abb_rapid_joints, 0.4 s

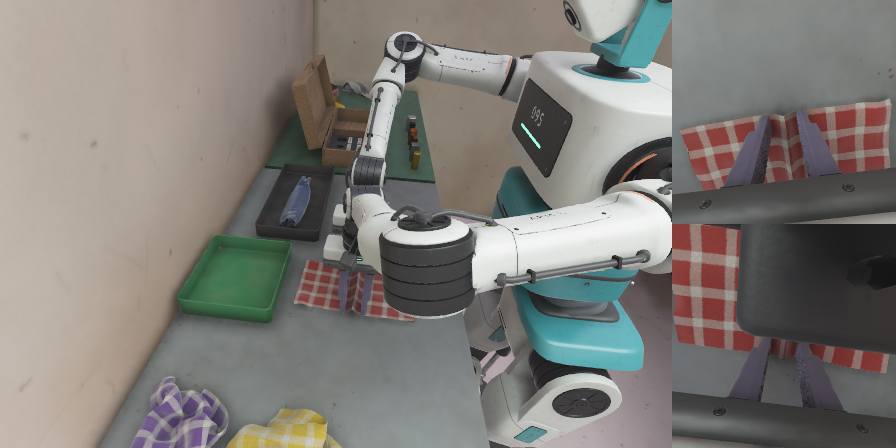R joints 97 12 -125 98 93 -56 -4, 405 -43 14, 0 0 -100, 100 -5 0, 31. L joints 86 22 -111 101 -98 69 168, 409 69 15, 0 0 -100, 100 -5 0, 32. Torso joints 385. Base. Camera 408 623 624, 7 -81 -58, -99 -12 4
T_ROB_R: MoveAbsJ [97.5,11.9,-124.7,98.3,93.3,-56.3,-4.1], vmax, fine, tool0;
T_ROB_R: g_MoveTo 31.3;
T_ROB_L: MoveAbsJ [86.3,22.3,-110.7,100.6,-97.9,68.9,167.8], vmax, fine, tool0;
T_ROB_L: g_MoveTo 32.5;
Set_torso [385.2];
Set_base [0.0,0.0,0.0];

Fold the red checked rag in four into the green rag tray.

T_ROB_R: MoveAbsJ [97.3,11.7,-124.7,98.1,93.2,-56.3,-4.0], vmax, fine, tool0;
T_ROB_R: g_MoveTo 26.3;
T_ROB_L: MoveAbsJ [86.2,22.2,-110.7,100.5,-98.0,68.9,167.8], vmax, fine, tool0;
T_ROB_L: g_MoveTo 26.4;
Set_base [-0.2,0.0,0.0];
